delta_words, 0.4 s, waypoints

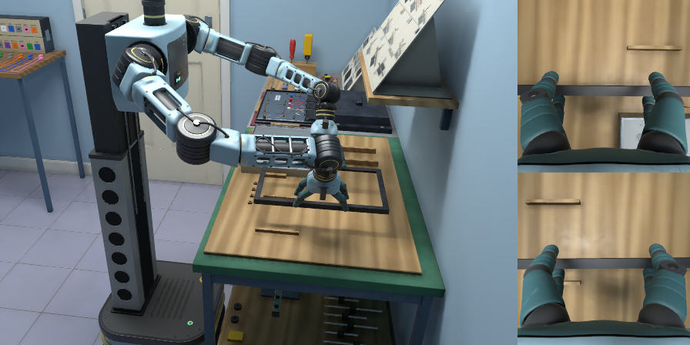R 182 677 1112, 6 87 49, 99 0 -12, 112, tips 19 -66 131, 19 67 131, -19 67 131, -19 -67 131. L 209 677 1334, -6 87 -49, -99 1 12, 112, tips 19 66 131, 19 -66 131, -19 -66 131, -19 66 131. Base. Camera 777, 1 47 88, 100 -2 0

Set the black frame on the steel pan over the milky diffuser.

R right 1 up 2 away 4 tipaway 1i500500500m500500501r500503501 L left 1 up 2 near 4 tipnear 1t500500500i500500500m500500499r500500500 B500500501
